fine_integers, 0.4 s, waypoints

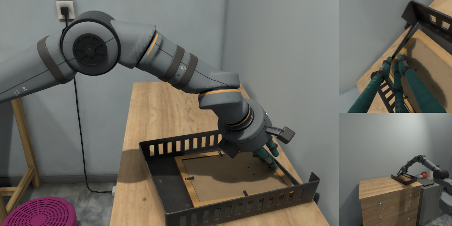R 823 -256 40, 64 5 -76, -31 -89 -33, 22. Base. Camera 296 -690 500, 43 77 -47, 87 -49 0
82289,-25637,3976,-27026,6133,-9645,2215,0,0,0

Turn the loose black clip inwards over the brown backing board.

82156,-25639,4567,-27027,6133,-9614,2717,-4,6,2
